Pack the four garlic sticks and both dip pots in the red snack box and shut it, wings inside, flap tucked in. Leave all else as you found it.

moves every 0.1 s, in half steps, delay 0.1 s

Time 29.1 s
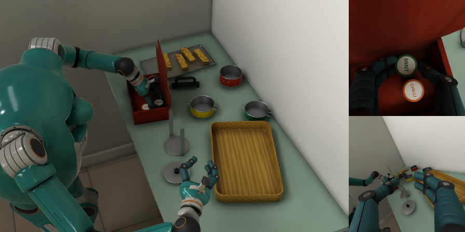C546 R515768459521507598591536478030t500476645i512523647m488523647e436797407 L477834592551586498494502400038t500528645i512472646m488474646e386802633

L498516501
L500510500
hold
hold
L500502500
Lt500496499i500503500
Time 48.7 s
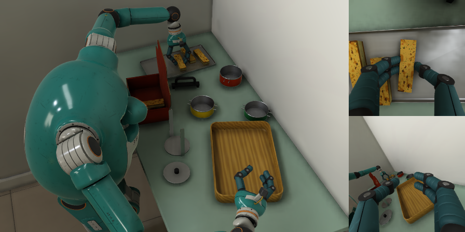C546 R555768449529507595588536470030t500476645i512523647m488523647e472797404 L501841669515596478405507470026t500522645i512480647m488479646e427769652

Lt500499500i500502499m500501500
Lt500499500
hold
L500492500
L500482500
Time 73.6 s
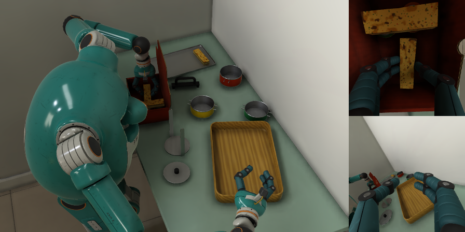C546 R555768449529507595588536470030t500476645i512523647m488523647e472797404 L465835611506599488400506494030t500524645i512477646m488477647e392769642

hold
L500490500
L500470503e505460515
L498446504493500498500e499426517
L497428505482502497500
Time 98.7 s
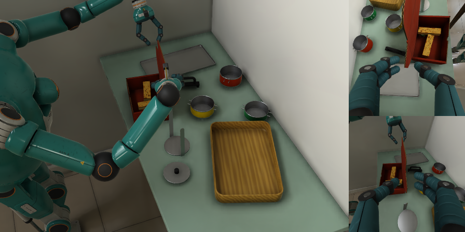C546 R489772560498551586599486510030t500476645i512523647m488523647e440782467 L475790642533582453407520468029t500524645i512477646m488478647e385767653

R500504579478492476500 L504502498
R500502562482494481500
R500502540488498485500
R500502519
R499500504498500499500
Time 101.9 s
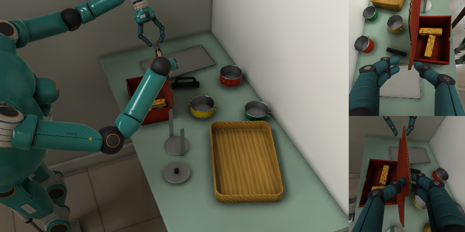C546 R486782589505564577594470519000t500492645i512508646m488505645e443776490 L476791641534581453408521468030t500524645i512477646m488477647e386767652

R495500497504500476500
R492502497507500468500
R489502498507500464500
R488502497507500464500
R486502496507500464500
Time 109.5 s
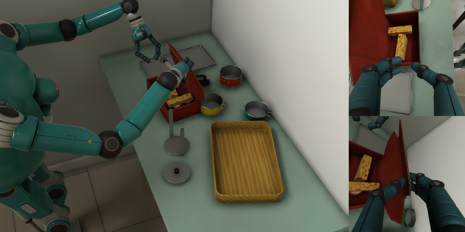C546 R506785594529541586559421517000t500492645i512507646m488506646e441779488 L471805626535582456409519463021t500519644i512481646m488481646e380780652

L481570430502494504500t500502501
L492568440
L504566450500498500500
L514558464
L517550475
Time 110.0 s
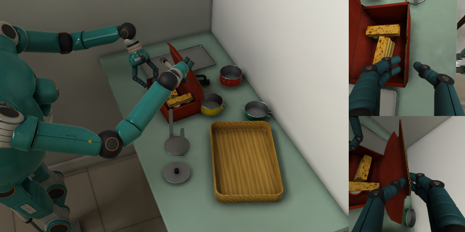C546 R506785594529541586559421517000t500492645i512507646m488506646e441779488 L469823610535583458410518459026t500522646i512479647m488480646e376793646

L517538482
L512528489
L507514493
hold
L500500500
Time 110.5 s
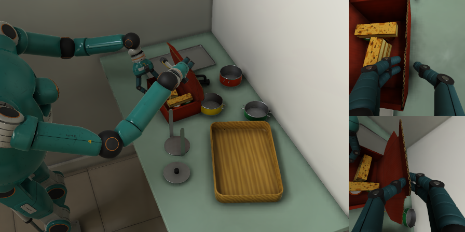C546 R506785594529541586559421517000t500492645i512507646m488506646e441779488 L472831606535583458410518459026t500522646i512479647m488479646e378796641

Ri500485493m500488494
hold
Le501510488
Le503522473
Le505528463
L501500498e506528461
Le505520470
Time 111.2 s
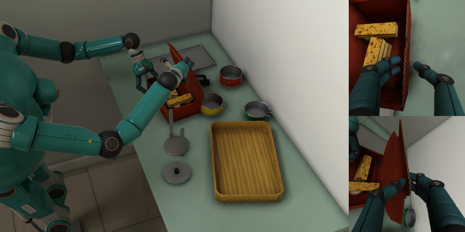C546 R506785594529541586559421517000t500492645i512507646m488506646e441779488 L472831606536583458410518459026t500522646i512479647m488479646e378800637

hold
hold
L499500502
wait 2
Lt500495500i500505500m500505500
hold
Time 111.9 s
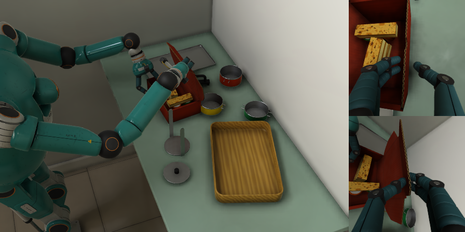C546 R506785594529541586559421517000t500492645i512507646m488506646e441779488 L472831606536583458410518459026t500522646i512479647m488479646e379802633

Lt500495500i500506500
Lt500495500i500506500m500505500
Lt500495500i500506500m500505500
Lt500495500i500506500m500505500
Lt500495500i500506500m500505500
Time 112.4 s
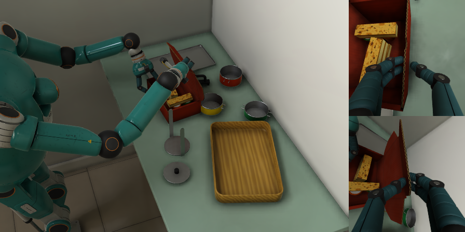C546 R506785594529541586559421517000t500492645i512507646m488506646e441779488 L472831606536583458410518459011t500515646i512487647m488486647e379802633

Lt500495500i500503500m500505500
Lt500495500i500501499m500505500
Lt500495500i500500499m500505500
R498500499 L498500499t500497498i500505498m500502499
R492500497500502500500 L494500498t500490495i500512496m500507496
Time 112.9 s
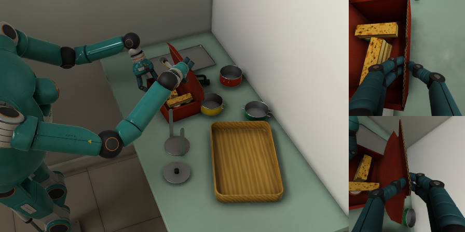C546 R506785594529541586559421517000t500492645i512507646m488506646e441779488 L472831606536583458410518459001t500509646i512490647m488492647e379802633

R483500496500504500500 L484502499500502500500t500484491i500517493m500513493
R474500492499506497500 L474500500500506500500t500483490i500517493m500514493
R465500491499506497500 L466500497500508500500t500483491
R460500488500508500500e492520468 L460500495500508500500t500483491
R456502487500508500500 L457500496499508502500
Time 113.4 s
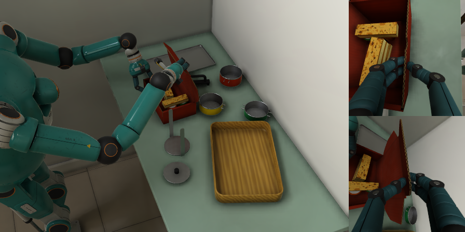C546 R500785592533541585559421515000t500492645i512507646m488506646e440783484 L467831606534583457409518462000t500507645i512492647m488493646e375804634

R453502488498508499500 L456500497499508502500
R453502488498508499500 L456500497500508500500
R454502489500508500500 L456500497500508500500
R454502489500508500500 L456500497500510500500
R453502491498510499500 L456500497502510501500
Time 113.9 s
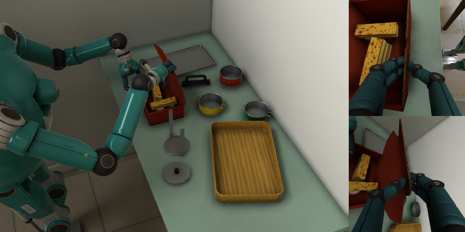C546 R487785589539541583561421511000t500492645i512507646m488506646e437790478 L455831605531583454407518468000t500507645i512492647m488493646e366808637

R456502490498508499500 L459500497501508503500
R461502491500506500500 L463500497499506502500
R471502493500506500500 L472500498500506500500
R482502495 L482500498500504500500
R489502498 L491500499
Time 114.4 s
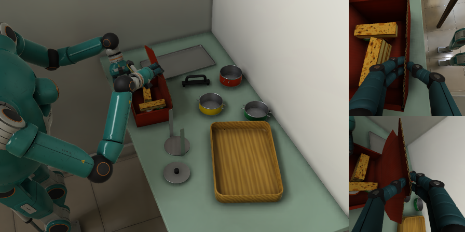C546 R476785586544541580561421506000t500492645i512507646m488506646e432796476 L445831604528584453405518475000t500507645i512492647m488493646e359810639

L496500499
hold
hold
R502502501499492497500
R504502501499484494500
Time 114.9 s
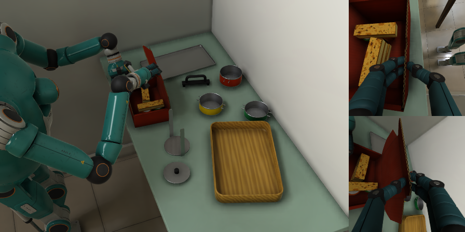C546 R474785586544541580561421507000t500492645i512507646m488506646e432797476 L443831604528583452405517475000t500507645i512492647m488493646e358810640

R504502501500480493500
R504502501502480489500
R504504501503486481500
R504506501507494471500
R503506502509498465500
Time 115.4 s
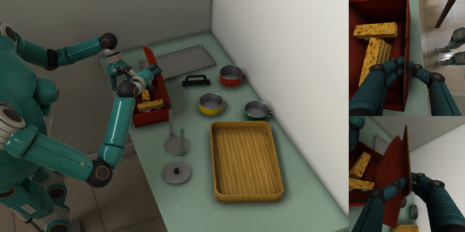C546 R475785586536534587550414513000t500492645i512509647m488504645e433795471 L443831604528583452405517475000t500507645i512492647m488493646e358810640

R503508502509500465500
R504508501509500465500
R503508499507500464500t500516492i500481491m500490496
R503510499507500464500
R504512501509500465500
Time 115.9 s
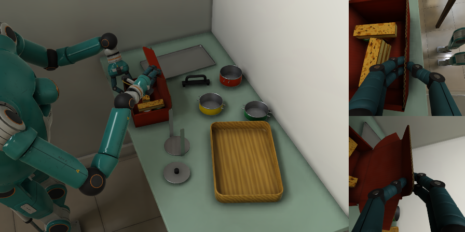C546 R475786586544514589520402505000t500492645i512510647m488504645e426802468 L443831604528583452405517475000t500507645i512492647m488493646e358810640

R504514501508500467500
R504516501508500467500i500479489m500491495
R504518501507500468500
R503522499506502473500
R504524501504502476500
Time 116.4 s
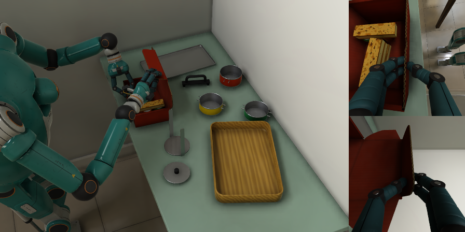C546 R476788586545495589494400498000t500492645i512511648m488504645e420808468 L443831604528583452405517475000t500507645i512492647m488493646e358810639

R504524501503500481500
R504520501502500487500
R504516501500500493500
R504512501
Rt500514492i500481491m500487494
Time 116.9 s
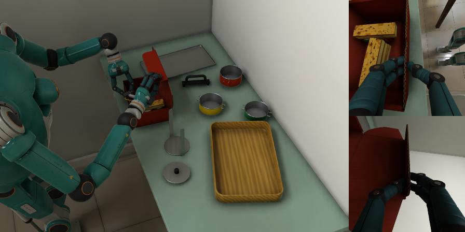C546 R476792586543485589478403494000t500493644i512509646m488506646e416812469 L443831604528583452405517475000t500507645i512492647m488493646e358810639

hold
hold
R504512501
R504516501 Li500517492
hold
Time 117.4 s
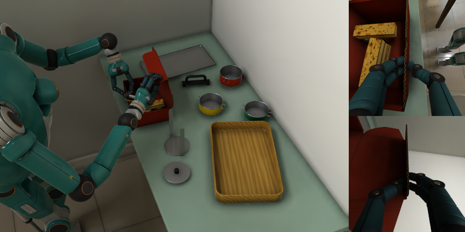C546 R476793586543484589478403494000t500493644i512508646m488506646e416812469 L443831604528583452405517475000t500507645i512492647m488493646e358810639

hold
Ri500484492
hold
Rt500511495i500488495m500489496 Lt500488494i500513494m500510495
R501502496497502512500t500504498i500496498m500496498 L502498501t500496498i500505498m500504498
R498496492493500524500t500499500i500501500m500501500 L501498503t500501500i500499500m500499500
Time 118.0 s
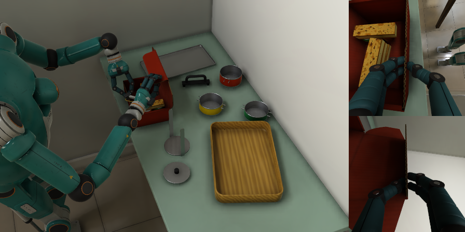C546 R476793586544485589479402494000t500492645i512507646m488507646e416812469 L443831604528583452405517475000t500507645i512492647m488493646e358810639

R493490488491500532500t500498500i500502500m500502500 L501498503t500502500i500498500m500498500
R493486486490500534500t500497500i500502500m500502500 L501498503t500503500i500497500m500497500
R491482485490500537500t500495500i500502499m500503499 L501496503t500504500i500496500m500496500
R491480485492500538500t500487500i500511499m500512499 Lt500512500i500488499m500488500
R490476479490500537500t500488501i500513499m500513500e533462479 L502498501t500513500i500487499m500488500
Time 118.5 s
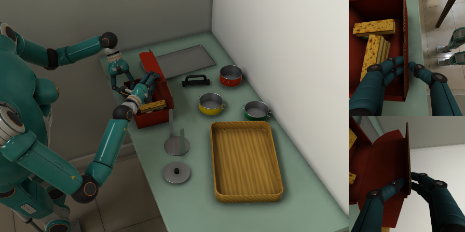C546 R474790583545506589509400502007t500488645i512513647m488512646e420808465 L444830604527584452405517476007t500512645i512486647m488489646e358810640

R489470476490500537500t500491501i500512500m500510501 L501494503i500491499
R490468472491500535500i500504500 L495480511i500497500
R493470471491500535500t500498500m500501500 L491464521
R498472474490502537500 L494448534m500499500
R505478477488506536500 L501434546499498497500e506464538
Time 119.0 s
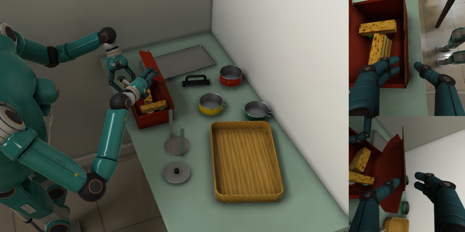C546 R471783576539529587541410511030t500477646i512524646m488523647e428798459 L442824608527584452405517476030t500524645i512477647m488478646e358808642

R512484482487508534500 L517428557501496496500e512448547
R520486484487510534500 L534426565500492493500
R525490488486512532500 L543426569500492493500
R527494489486512532500 L543428569500492493500
R527494492486512532500 L543426569501492491500
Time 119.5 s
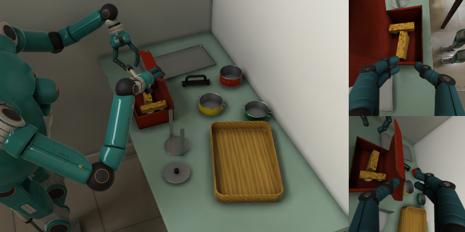C546 R476780571534551579568429516030t500476645i512524646m488523646e436787461 L450805625534582454407522471030t500524645i512477647m488477646e364795651

R527496492483512532500 L542430566501492491500
R528502494483512532500 L555442555500490493500
R527510496485514531500 L563458539498490492500
R524528499485514531500 L557482516500492493500
R521540504486512529500 L540500498
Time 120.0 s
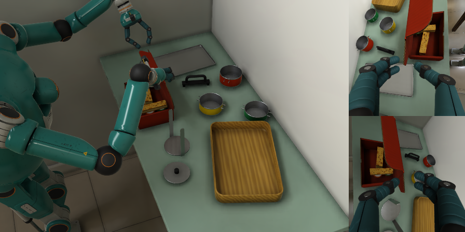C546 R484782569525571566588455515030t500476645i512524646m488523646e443777469 L464790639544579457412529463030t500524645i512477647m488477646e374782654

R514542507490508522500 L521506494501498498500
R508536506493506514500
R504520505
R502506501499502502500
hold
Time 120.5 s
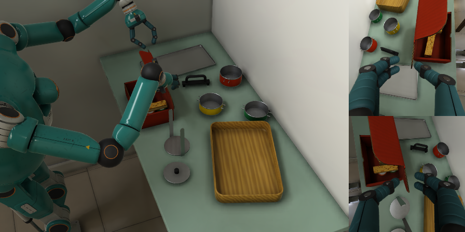C546 R486790570517578560594470513030t500476645i512524646m488523646e444775476 L468790638545579458412530462030t500524645i512477647m488477646e377781653

hold
R508512496501496496500t500504500i500497500m500496500 L496518488502494494500t500497500i500504500m500504500
R514524490503494492500t500505500i500496500m500495500 L493536478505490489500t500496500i500505500
R517536489503494492500t500505500i500496500 L497550483504494491500i500505500m500504500
R515538491503494492500t500505500i500496500m500495500 L503548492502498494500t500496500i500505500m500504500
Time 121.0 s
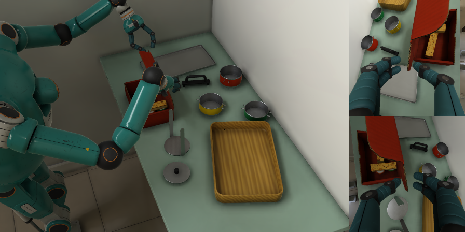C546 R488793569518578560593467514025t500479645i512522646m488520646e443777474 L468794636550577461415534459025t500522645i512480647m488480646e374786652

R514542497i500496500 L507548497t500496500i500504500m500504500
R510542499i500496500 L506538502t500499500i500502500m500501500
R506534502t500503499i500499500 L503522502t500493498i500506498m500506498
R502528501t500507497i500496498m500495498 Lt500498500i500502500m500501500
R502514501t500499500i500498500m500499500 Lt500492497i500506498m500506498
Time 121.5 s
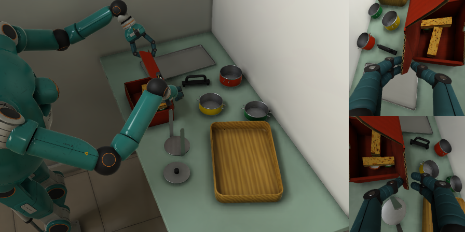C546 R491804569519576562592464516014t500485645i512517646m488515646e441782473 L469804635552576462417537459012t500515644i512486646m488486646e371792650

Rt500498501i500499501 Lt500500501i500501500m500500501
R500500500m500502501 Lt500502502i500498501m500499501
Lt500504502
Li500497501
hold
Rt500505500i500495500m500495500 Lt500495500i500505500m500504500
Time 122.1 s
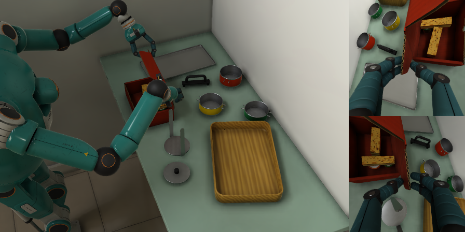C546 R491805569519576562592464516013t500484645i512515647m488515646e440783473 L469804635552576462417536459013t500516645i512486647m488486646e371792650

Lt500495500
Rt500505500i500494500m500495500 Lt500495500i500505500m500505500
Rt500505500i500494500m500495500 Lt500495500i500505500m500505500
Rt500505500i500494500m500495500 Lt500495500i500506500m500505500
Rt500503500i500495500m500495500 Lt500495500m500505500
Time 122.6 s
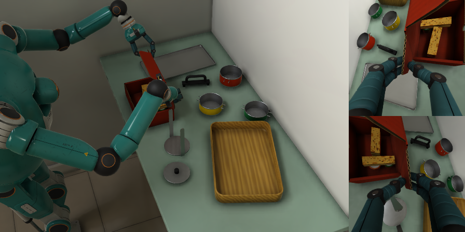C546 R491805569519576562592464516001t500490646i512508647m488509647e440783473 L469804635552576462417537459002t500509646i512491647m488491647e371792650

Rt500503499i500498499m500498499 Lt500498499i500503499m500502499
Rt500507496i500495497m500495497 Lt500494497i500505497m500504498
Rt500511494i500492496m500493496 Lt500490494i500508495m500507496
Ri500492496m500492496 Lt500489494m500508496
R500498500500502500500t500511495i500492496 L498500499499496502500t500489495i500509496
R498498499501506503500 L498500499498492503500m500508497
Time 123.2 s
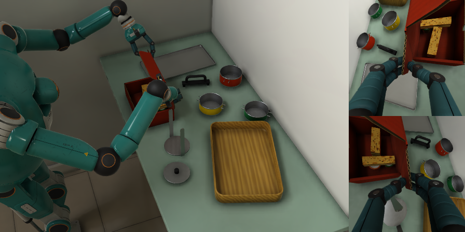C546 R491805569519576562592464516000t500492645i512507647m488508646e440783473 L469804635552576462417536459000t500508645i512493646m488492646e371792650

R496500499500514507500m500492497 L495500497495486504500
R491500499499524512500 L492500494493476507500
R488500499502530516500 L490502493491470511500
R487500501503532517500e498504499 L490502493490468512500
R487502501503532517500i500493497m500490495 L491502492488468511500
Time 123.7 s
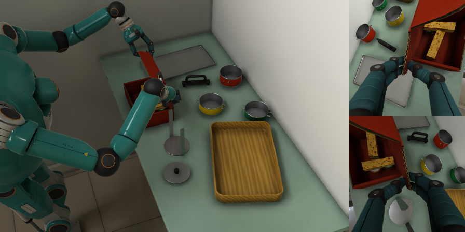C546 R490805568522578559596472501000t500492645i512506646m488509647e440784474 L467804634553578467423529443000t500508645i512493646m488492647e369794650

R488500504502532516500 L493500488488468511500i500507497m500510495
R487500506503532517500 L494500487486468510500
R486500507504530515500 L494502487487470508500
R486500510504530515500 L496502485487470508500
R487500513506532516500 L497500483487468508500m500512495
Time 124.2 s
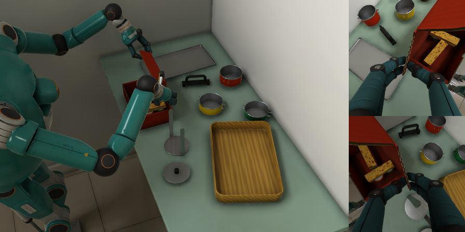C546 R487805568527580554595486472000t500492645i512506646m488510647e439785475 L465804633554580473441514420000t500507645i512494646m488490647e369797648

R487500513507532514500 L498500482486468507500
R487498513507532514500 L498500482486468507500
R487498513508532513500 L498500482487468506500
R486500514509530511500 L499500480486470503500
R487502513509530508500 L499502480486470500500
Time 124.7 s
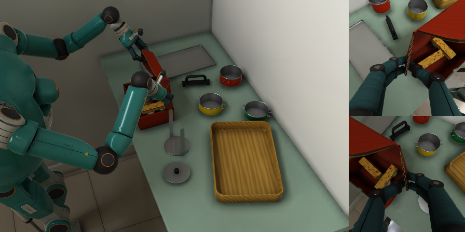C546 R484805571532581550583501445000t500492645i512507646m488509646e437789479 L464805629555581480467499406000t500507645i512493646m488491646e370800644

R486500514509532508500 L499502480486468500500
R486500514512532508500 L500502481488468499500
R487500516512532508500 L500502481488468499500
R490502515510532507500 L500502481487468498500
R492502516511532505500 L502502482486468496500
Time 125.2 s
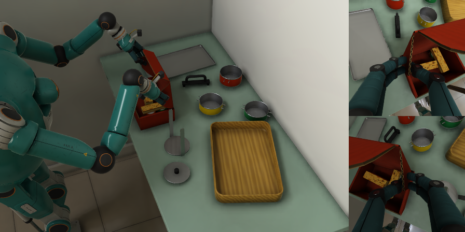C546 R481805573540579547563513423000t500492645i512507646m488508646e434794484 L463805625560579487496487401000t500508645i512493646m488492646e370805638

R488502514513530502500 L503504481488470492500
R487506513514528497500 L499506480491474489500
R483508511512524489500 L493510481496476485500m500509497
R482510510511520483500 L490512482500480481500
R481514504512514479500e474530488 L488516482505488477500
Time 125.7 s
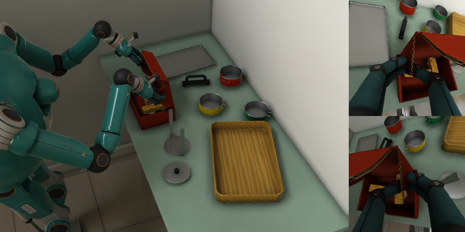C546 R479806576553573543540523411000t500492645i512507646m488508646e428800489 L463805621568573497521477405000t500508646i512493646m488492646e367812630

R479518498509506475500 L484520487508496474500
R480520494507498471500 L482522488509502472500
R480522494508496469500 L481524490512504472500
R480524494508496469500m500492497 L482528491512506472500
R482526495508496469500 L482528491512506472500
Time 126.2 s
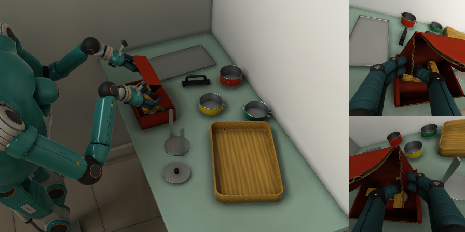C546 R474810576569557545540522411000t500492645i512507646m488508646e420809482 L459809619582557505522477405000t500508646i512493646m488492646e350821623

R483526496508496469500e444542472 L484530492510504471500
R485528497508496469500e428548481 L487530491510504471500
R485530497508496469500e421546486 L488532492512506472500
R488530497508498469500e418540489 L488532492513506470500
R489526498505498474500e427532498 L490528493511504476500
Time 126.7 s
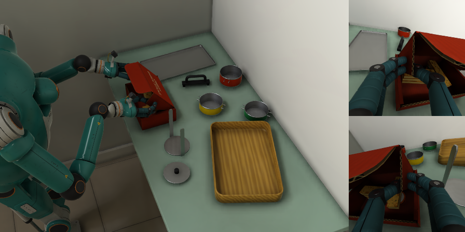C546 R470816574581530551548517414000t500492645i512507646m488508646e404820475 L455815618595530508513483402000t500508646i512493646m488492646e330826617

R491520499502498482500e444522501 L494522494508502484500
R494512501502498489500e467512502 L498514496504502491500
Re486506500
hold
Lt500488494i500508498m500508497
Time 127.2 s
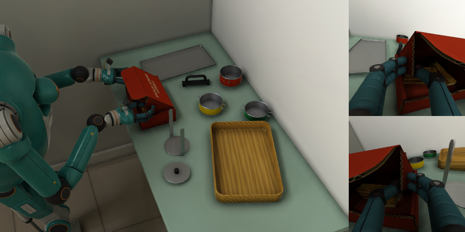C546 R468820573584516552551513415000t500492645i512507646m488508646e392825475 L453819618598516508510487401000t500508646i512493646m488492646e322827613

hold
R499502502t500506498i500496499m500496499
Rt500501500i500499500m500499500e491504503
R497502501t500499500i500501500m500501500e484506506
R498502499t500497500i500503500m500503500e481506507
Rt500496499i500504499m500504499e487504506
